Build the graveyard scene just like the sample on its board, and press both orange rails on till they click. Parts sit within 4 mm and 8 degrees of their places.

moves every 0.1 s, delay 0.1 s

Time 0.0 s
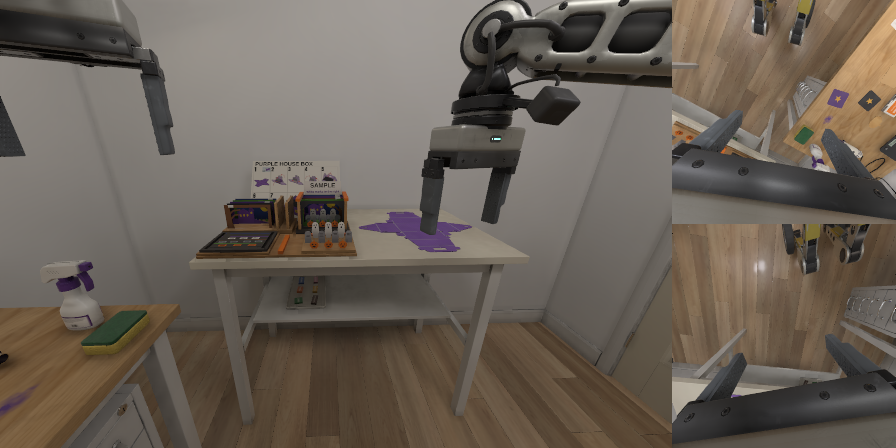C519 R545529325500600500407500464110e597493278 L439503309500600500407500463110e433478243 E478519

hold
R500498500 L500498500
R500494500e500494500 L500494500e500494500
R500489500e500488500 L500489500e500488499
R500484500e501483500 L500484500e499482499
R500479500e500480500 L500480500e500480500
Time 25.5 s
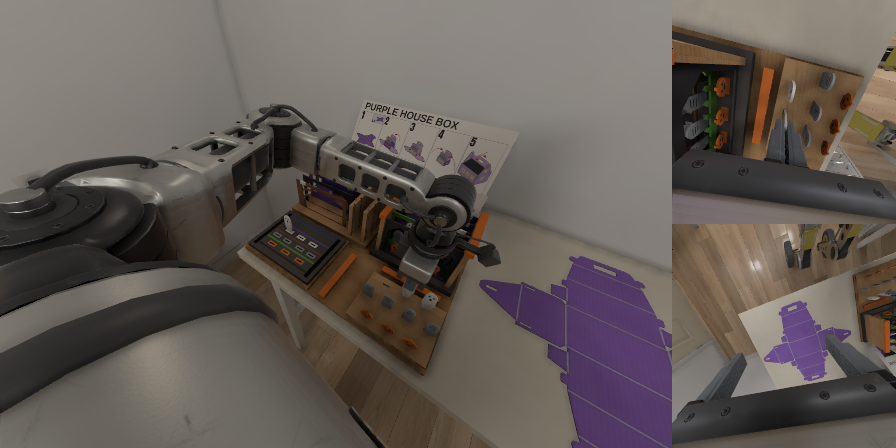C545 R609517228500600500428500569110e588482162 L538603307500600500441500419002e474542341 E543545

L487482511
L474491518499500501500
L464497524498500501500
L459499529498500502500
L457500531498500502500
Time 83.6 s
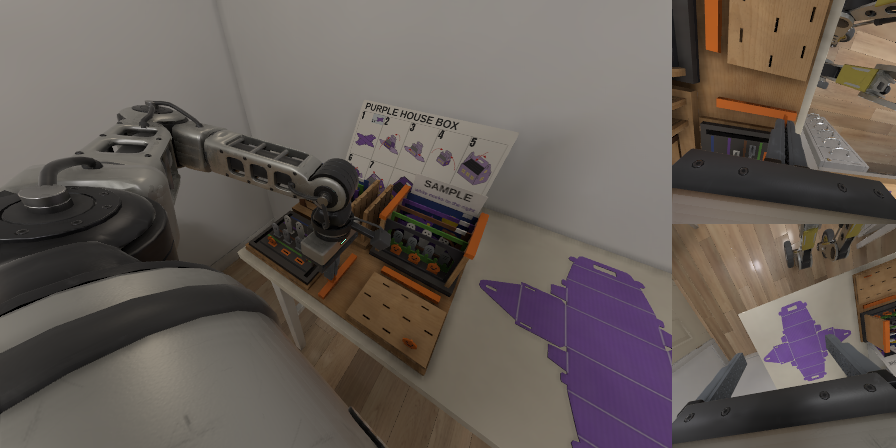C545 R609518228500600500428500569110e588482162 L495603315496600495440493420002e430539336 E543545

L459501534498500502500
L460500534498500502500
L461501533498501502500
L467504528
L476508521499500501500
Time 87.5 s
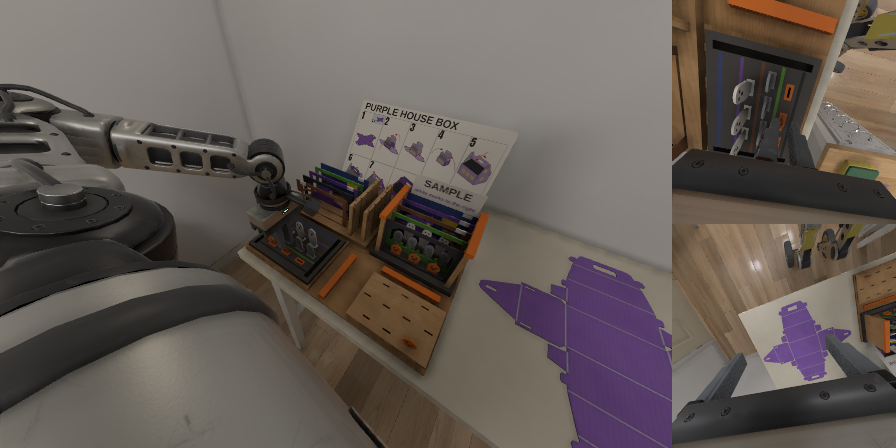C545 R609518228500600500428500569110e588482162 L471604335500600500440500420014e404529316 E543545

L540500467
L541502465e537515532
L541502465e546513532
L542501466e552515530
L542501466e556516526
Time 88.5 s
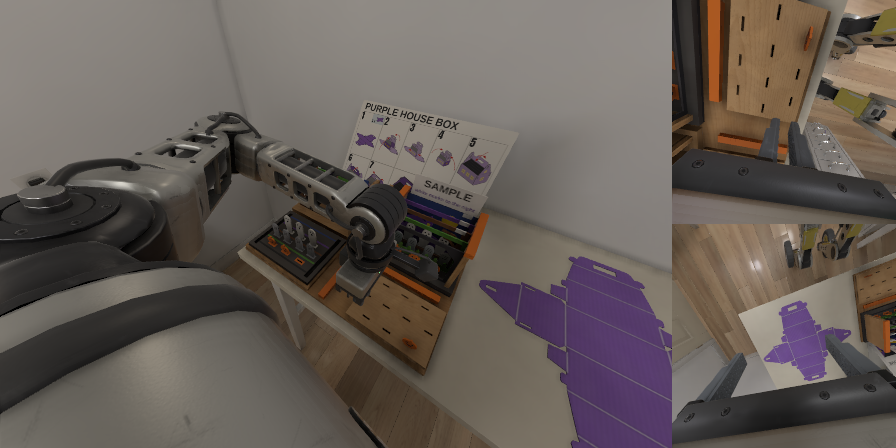C545 R609518228500600500428500569110e588482162 L514604299499600500440500420014e456546341 E543545

L538502468
L533503473
L521507483
L510509491
L504506497
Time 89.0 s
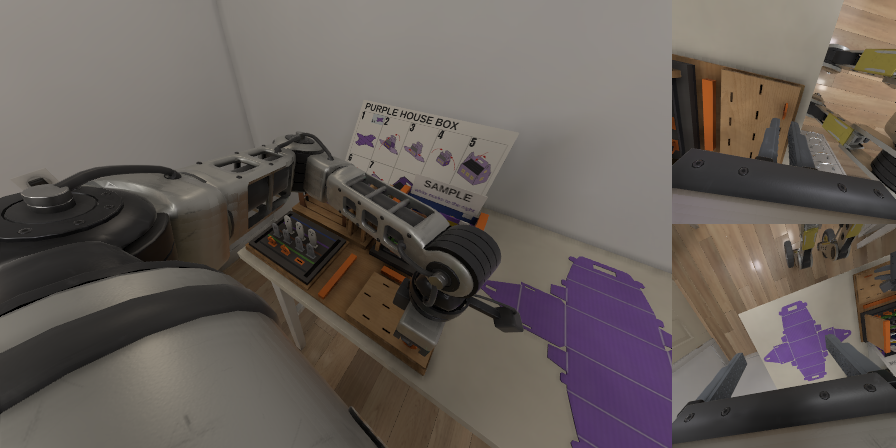C545 R609518228500600500428500569110e588482162 L533606283499600500440500420014e484552336 E543545

hold
hold
hold
L500506500
L500512500
L500514500
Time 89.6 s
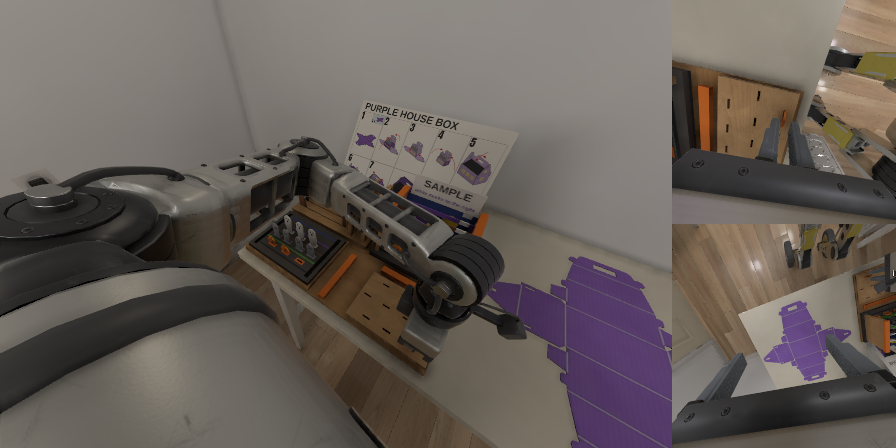C545 R609518228500600500428500569110e588482162 L534608282500600500440500420014e485553335 E543545

L500513500
L500508500
L500503500
Le501496501
L500500500500500500486
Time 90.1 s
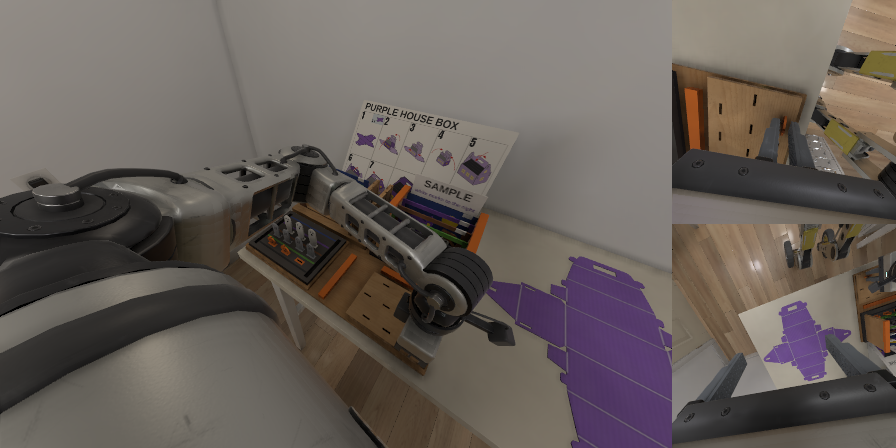C545 R609518228500600500428500569110e588482162 L534613282500600500440500420014e484556335 E543545

hold
hold
hold
L500499500
L500494500
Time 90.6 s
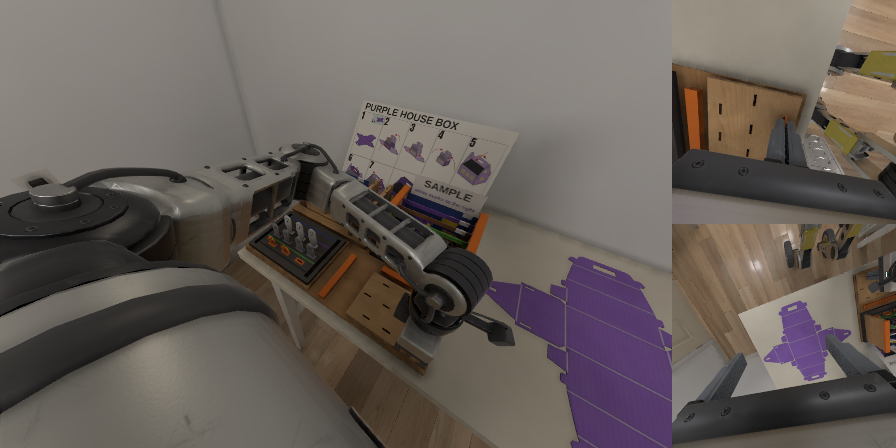C545 R609518228500600500428500569110e588482162 L534613282500600500440500420002e484555335 E543545

L499487500
L499480501
L497477503
L487483511500500501500
L476491520499500501500
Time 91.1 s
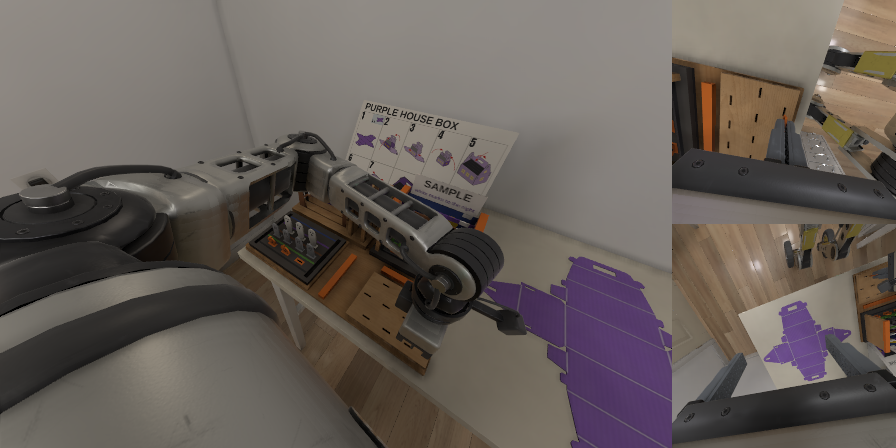C545 R609518228500600500428500569110e588482162 L532604284500600500440500420002e484551336 E543545

L467496528498500501500
L462499533498500502500
L459501534498500502500
L459501534498500502500
L460500534498500502500
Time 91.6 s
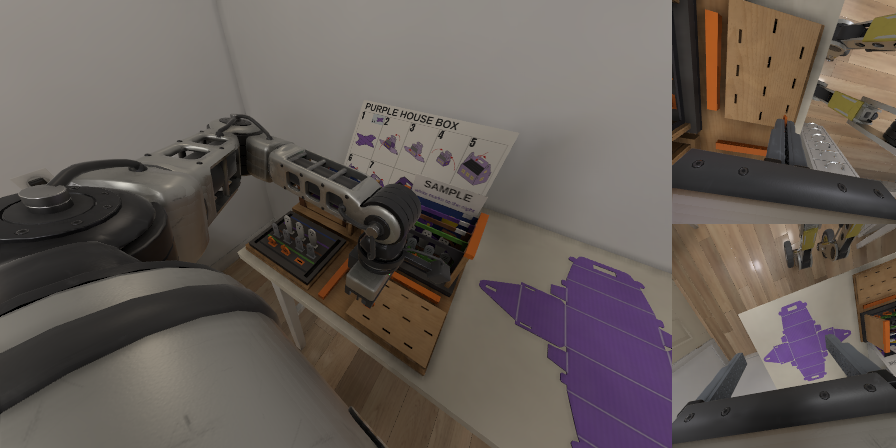C545 R609518228500600500428500569110e588482162 L513603300497600496440495420002e457546341 E543545

L460500534498500502500
L459501534498500502500
L459501534498500502500
L460500535498500502500
L462501533
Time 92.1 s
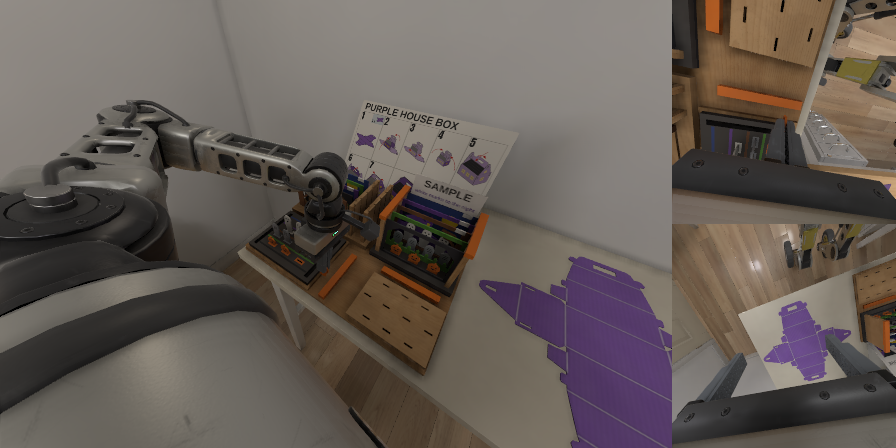C545 R609518228500600500428500569110e588482162 L491603319494600492441490420002e426539334 E543545

L468504528499500501500
L475507521499500501500
L486511512
L495513504500501501500
L499508501
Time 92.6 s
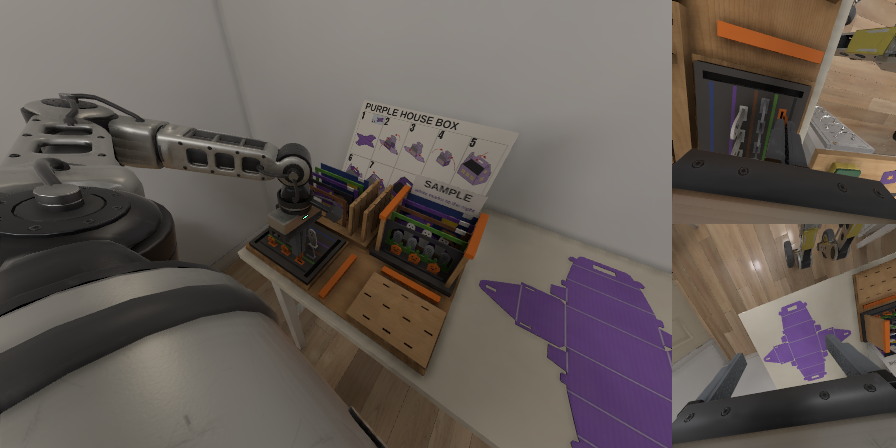C545 R609518228500600500428500569110e588482162 L478607331493599490441488420002e413534325 E543545

hold
L500500500
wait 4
L501503500500499500500
L501505500
L501504501
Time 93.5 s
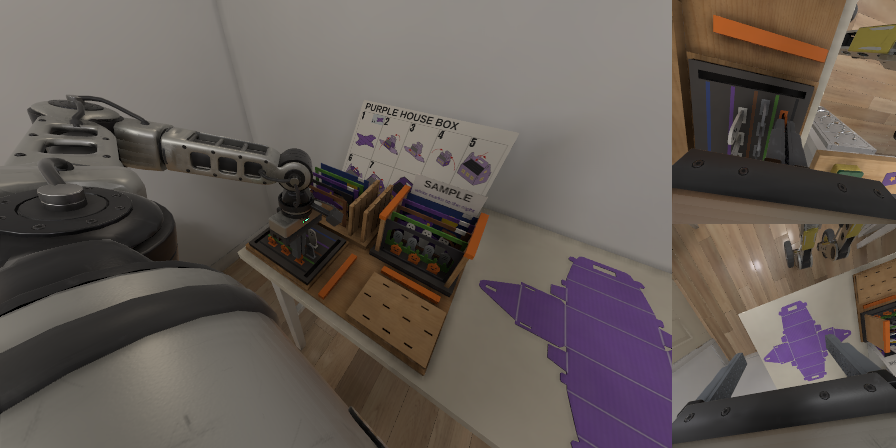C545 R609518228500600500428500569110e588482162 L478609331492599490441487420002e413535326 E543545

L501501502
L502501503
L502501503
L501501502501500499500
L501502501503500498500
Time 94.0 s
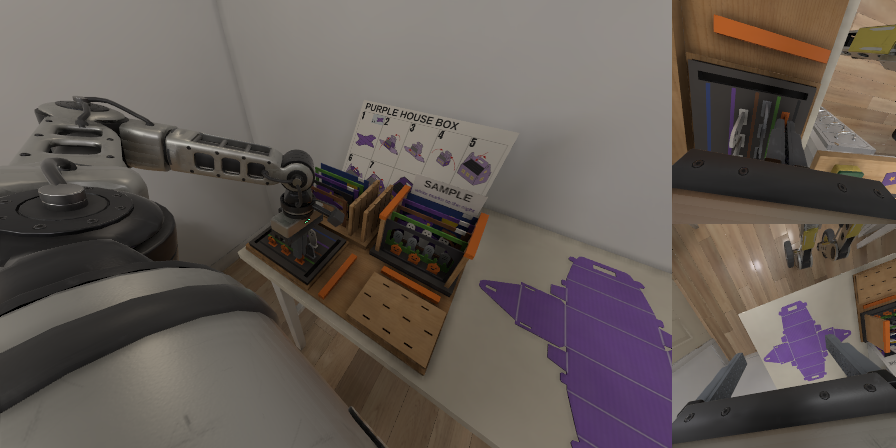C545 R609518228500600500428500569110e588482162 L478610331492599489441486420002e414535326 E543545

L499505500507500495500
L498506499509500493500
L499504499506500495500
hold
hold
